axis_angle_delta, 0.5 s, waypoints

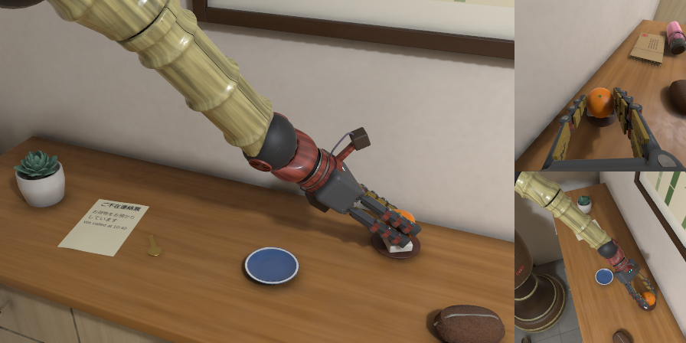R 889 116 51, 77 -17 -61, -21 -98 0, 56. Camera 395 -446 583, 34 78 -52, 92 -39 0

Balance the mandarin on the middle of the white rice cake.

position: 0.0 0.0 0.0; rotation: -0.53 0.84 -0.07 0.1; gripper: 7.6
